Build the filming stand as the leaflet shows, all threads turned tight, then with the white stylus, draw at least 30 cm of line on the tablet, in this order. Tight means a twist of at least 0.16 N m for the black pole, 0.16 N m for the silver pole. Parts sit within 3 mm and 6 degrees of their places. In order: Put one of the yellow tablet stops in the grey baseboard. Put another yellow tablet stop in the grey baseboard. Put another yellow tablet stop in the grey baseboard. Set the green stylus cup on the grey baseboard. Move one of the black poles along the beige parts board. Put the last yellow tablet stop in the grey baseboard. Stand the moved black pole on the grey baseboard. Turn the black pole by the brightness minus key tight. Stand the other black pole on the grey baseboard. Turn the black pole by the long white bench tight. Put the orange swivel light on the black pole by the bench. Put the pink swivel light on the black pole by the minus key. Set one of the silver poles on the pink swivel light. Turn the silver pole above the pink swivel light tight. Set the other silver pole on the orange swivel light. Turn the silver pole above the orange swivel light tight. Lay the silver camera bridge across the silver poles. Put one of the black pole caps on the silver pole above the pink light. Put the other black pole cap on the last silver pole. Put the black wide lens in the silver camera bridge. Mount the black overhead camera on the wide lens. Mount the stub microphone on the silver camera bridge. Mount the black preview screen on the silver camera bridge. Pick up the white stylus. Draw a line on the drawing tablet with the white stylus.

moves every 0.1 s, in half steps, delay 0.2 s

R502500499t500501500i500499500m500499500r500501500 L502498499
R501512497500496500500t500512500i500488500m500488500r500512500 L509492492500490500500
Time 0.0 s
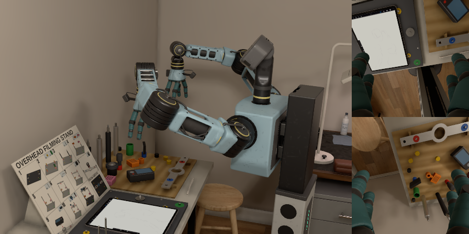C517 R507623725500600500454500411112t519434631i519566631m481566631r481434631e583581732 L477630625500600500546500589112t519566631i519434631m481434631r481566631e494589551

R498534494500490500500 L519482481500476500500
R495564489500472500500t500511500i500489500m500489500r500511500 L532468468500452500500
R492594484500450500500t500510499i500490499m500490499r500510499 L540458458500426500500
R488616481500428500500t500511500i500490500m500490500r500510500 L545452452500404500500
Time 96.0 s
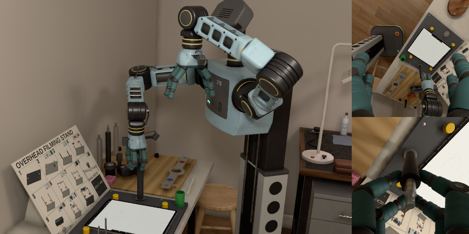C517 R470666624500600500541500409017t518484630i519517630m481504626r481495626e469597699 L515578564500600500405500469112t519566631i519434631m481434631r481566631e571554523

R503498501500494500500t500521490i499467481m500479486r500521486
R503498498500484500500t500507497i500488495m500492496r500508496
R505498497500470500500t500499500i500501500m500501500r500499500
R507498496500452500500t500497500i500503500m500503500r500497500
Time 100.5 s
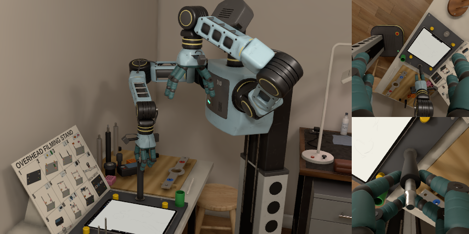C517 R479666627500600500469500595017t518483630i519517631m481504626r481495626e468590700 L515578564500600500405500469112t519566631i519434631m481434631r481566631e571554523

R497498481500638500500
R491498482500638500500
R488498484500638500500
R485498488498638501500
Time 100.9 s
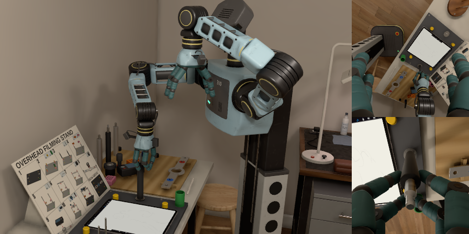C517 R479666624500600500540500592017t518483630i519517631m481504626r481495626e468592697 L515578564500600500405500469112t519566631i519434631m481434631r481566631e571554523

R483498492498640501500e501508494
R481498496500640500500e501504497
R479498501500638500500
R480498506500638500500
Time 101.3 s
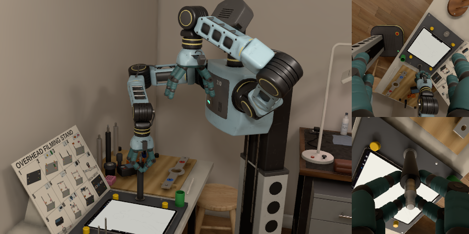C517 R475666621500600500598500521017t518483630i519517631m481504626r481495626e468595696 L515578564500600500405500469112t519566631i519434631m481434631r481566631e571554523

R482498509501638502500
R484498512501638502500
R486498516500630500500
R491498513500592500500
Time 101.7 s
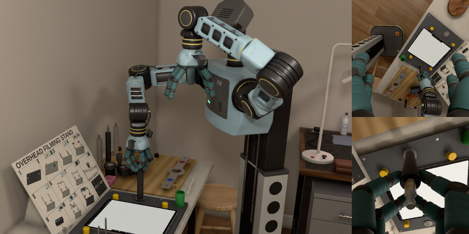C517 R472667622500600500581500442017t518483630i519517631m481504626r481495626e468596697 L515578564500600500405500469112t519566631i519434631m481434631r481566631e571554522

R497498507500548500500
hold
hold
hold
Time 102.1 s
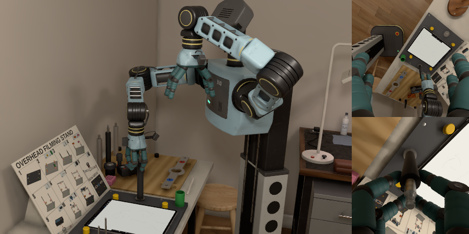C517 R470667624500600500543500409017t518483630i519517631m481504626r481495626e469597699 L515578564500600500405500469112t519566631i519434631m481434631r481566631e571554523

R502496499500494500500t501521490i499466480m500479486r500522486
R503496498500484500500t500508497i500487495m500492496r500508496
R505498497500468500500t500499500i500501500m500501500r500499500
R506498494500450500500t499497500i500503500m500503500r500497500e498490489
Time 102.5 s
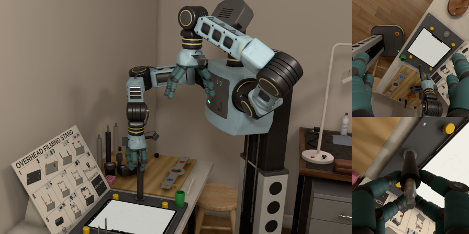C517 R470667624500600500543499410018t518483630i519517631m481504626r481494626e469597699 L515578564500600500405500469112t519566631i519434631m481434631r481566631e571554523

R511498491500420500500t500496500i500505500m500505500r500496500
R515498490500392500500t500491501i500509500m500514503r500487503
R519500493500372500500t501491501m500516504r500485503
R521498496500364500500t500496501i500505500m500515504r500486503
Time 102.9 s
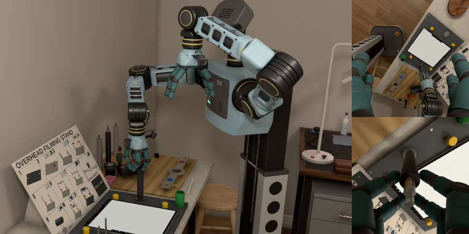C517 R471666622500600500566499425024t518479630i519520631m481507626r481491627e469596698 L515578564500600500405500469112t519566631i519434631m481434631r481566631e571554523

R523498499498362501500i500501500r500491502
R524498504498362501500t500502500m500506501
R523500507498362501500r500497501e499486498
R521500510500362500500
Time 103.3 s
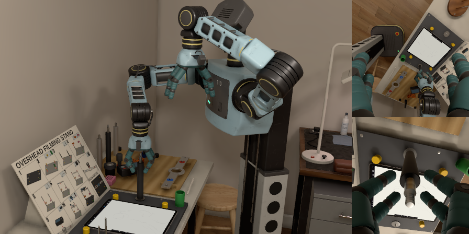C517 R475666621500600500600500505038t518473631i519527631m481524630r481476630e468595696 L515578564500600500405500469112t519566631i519434631m481434631r481566631e571554523

R519500514500364500500
R515500519500364500500
R512498523500362500500
R508498523498362501500
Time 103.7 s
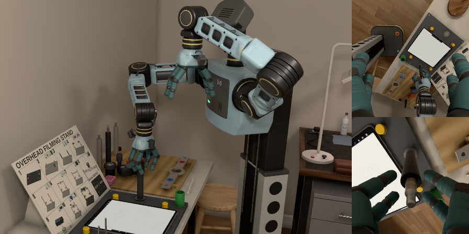C517 R478666623500600500564500577037t518474631i519526631m481526631r481474631e468593696 L515578564500600500405500469112t519566631i519434631m481434631r481566631e571554522

R503498524498362501500
R498500523500362500500e500484514
R493500523500362500500
R490500521500364500500
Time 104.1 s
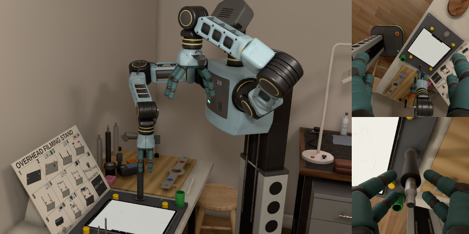C517 R479666626500600499486501599037t518474631i519526631m481526631r481474631e468591699 L515578564500600500405500469112t519566631i519434631m481434631r481566631e571554522

R486498519500364500500
R484498515500362500500
R480498510500362500500
R480500506498370501500
